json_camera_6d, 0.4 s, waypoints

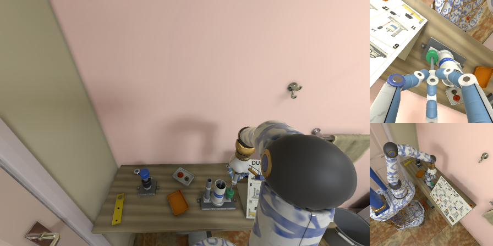R 235 259 645, 0 83 55, -100 2 -2, 14, tips 0 -13 146, 14 9 146, -14 9 146. Base. Camera 776, 0 -83 -55
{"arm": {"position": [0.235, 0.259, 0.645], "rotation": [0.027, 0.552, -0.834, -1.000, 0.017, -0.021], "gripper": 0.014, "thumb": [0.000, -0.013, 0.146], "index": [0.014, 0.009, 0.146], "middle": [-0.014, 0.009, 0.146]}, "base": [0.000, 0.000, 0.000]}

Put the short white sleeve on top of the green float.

{"arm": {"position": [0.235, 0.267, 0.651], "rotation": [0.027, 0.545, -0.838, -1.000, 0.017, -0.021], "gripper": 0.000, "thumb": [0.000, -0.001, 0.140], "index": [-0.002, -0.001, 0.137], "middle": [0.002, -0.001, 0.137]}, "base": [0.000, 0.000, 0.000]}
